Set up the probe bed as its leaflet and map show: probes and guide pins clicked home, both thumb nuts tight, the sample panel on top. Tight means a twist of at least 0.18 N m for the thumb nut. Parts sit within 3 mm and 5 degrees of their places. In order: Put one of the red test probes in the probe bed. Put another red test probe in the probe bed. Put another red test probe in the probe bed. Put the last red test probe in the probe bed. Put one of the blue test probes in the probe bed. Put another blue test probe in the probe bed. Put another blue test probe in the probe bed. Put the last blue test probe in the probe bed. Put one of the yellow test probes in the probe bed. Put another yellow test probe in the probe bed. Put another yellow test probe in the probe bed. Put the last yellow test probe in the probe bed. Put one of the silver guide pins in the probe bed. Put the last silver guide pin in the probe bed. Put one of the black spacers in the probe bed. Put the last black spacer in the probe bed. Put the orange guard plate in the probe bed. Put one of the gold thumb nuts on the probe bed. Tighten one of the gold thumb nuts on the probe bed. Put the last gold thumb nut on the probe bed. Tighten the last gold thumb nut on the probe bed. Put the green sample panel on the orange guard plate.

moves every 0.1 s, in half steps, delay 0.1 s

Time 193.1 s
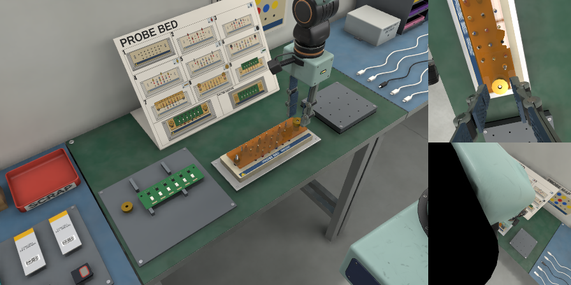C546 R544651416501600500433500574035e571509374

R500500500499390501500
R501500499499392501500
R500500500500392500500
R500500500500390500500
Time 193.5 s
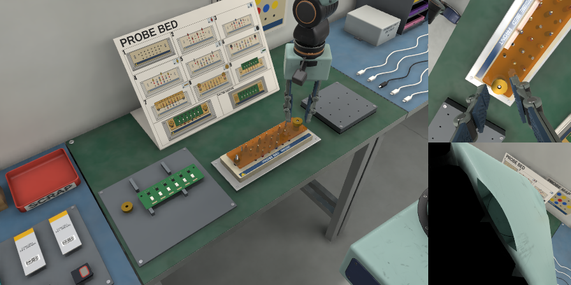C546 R544651416500600500400500499035e580511377

R500500500499396501500
R500500500499418501500
R500502500500448500500e529516510
R500510500500474500500
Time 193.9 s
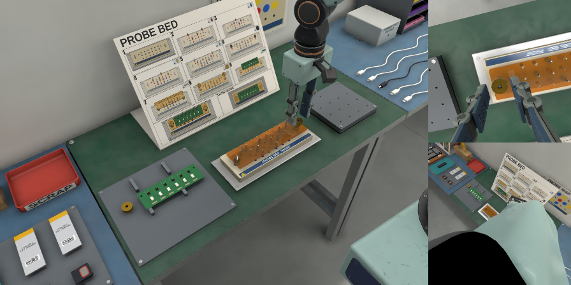C546 R544651416500600500424500435035e589514380

R500516500
R500512500
R500506500500502500482
hold
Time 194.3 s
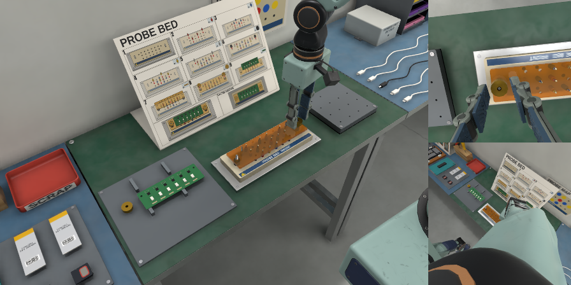C546 R544654416500600500428500430035e591517382

R500502500500500500500
hold
hold
hold
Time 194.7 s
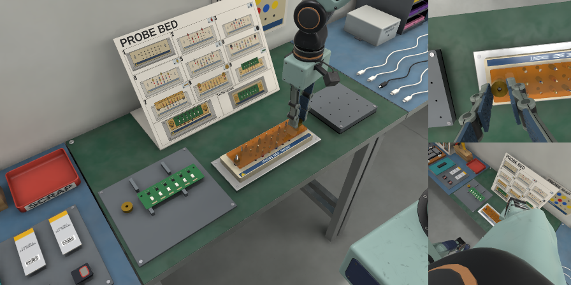C546 R544654416500600500428500430024e590517382

R500502500500504500492
R500502500500528500500
R500502500500556500500
R500502500501580499500
R500502500501598499500
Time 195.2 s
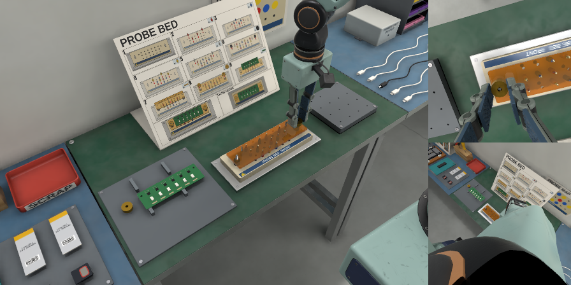C546 R544654416500600500419500442024e589516381

R500500500501608499500
R500500500501610499504
R500500500501608499500
R500500500501606499500
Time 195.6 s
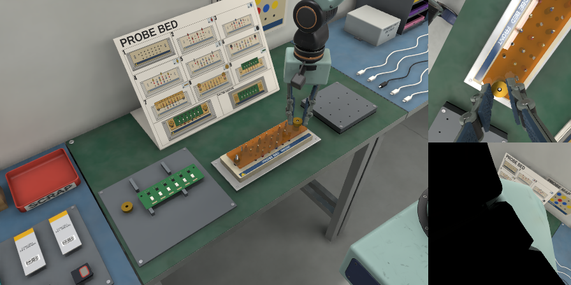C546 R545654416500600500403500524023e580513378

R500500500501608499500
R500500500501608499500
R500500500500608500500
R500500500500606500500
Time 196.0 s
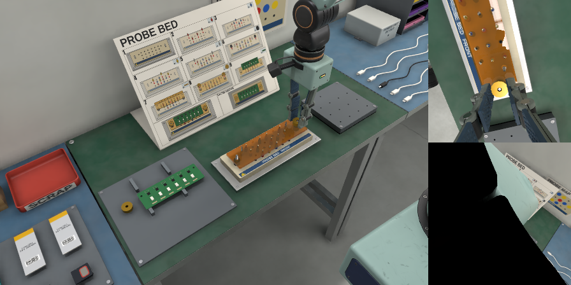C546 R545654416500600500451500587023e572511376

R500500500501606499500
R500500500501608499500
R500500500501606499500
R500500500500608500500
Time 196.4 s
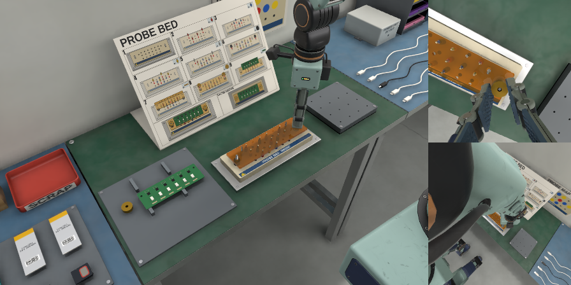C546 R545654416500600500531500595023e564510373

R500500500500610500500
R500500500501608499500
R499500501501606499500
R499500501500608500500
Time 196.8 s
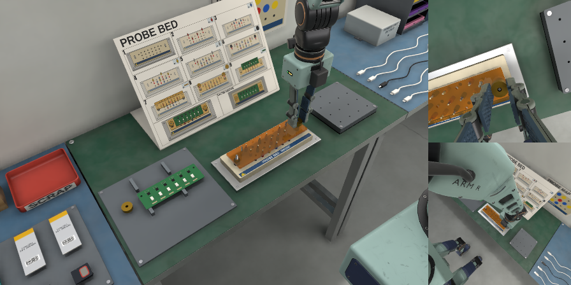C546 R545654416500600500591500542023e556510370

R499500501500608500500
R499500501501608499500
R500500500501608499500e451512482
R500500500501604499500
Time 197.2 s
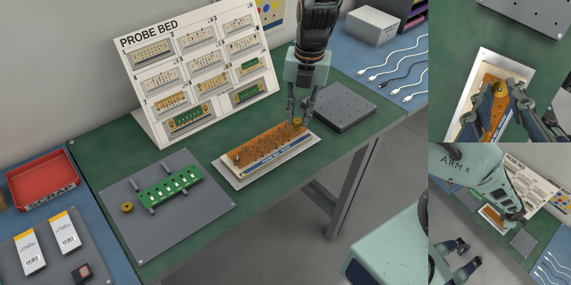C546 R545654416500600500593500463023e548511367

R500500500500584500500
R499500501500556500490
R499500501500528500490
hold
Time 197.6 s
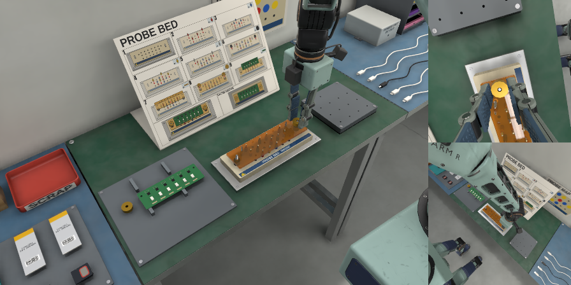C546 R545654416500600500554500416025e541513364

hold
hold
hold
R499500501500528500500
R499500501500558500500
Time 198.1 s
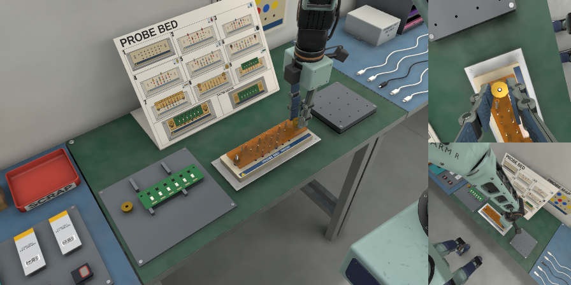C546 R545654416500600500551500414025e541514364

R499500501500568500500
R499500501500566500500
R500500500501570499500
R501500501501568499500
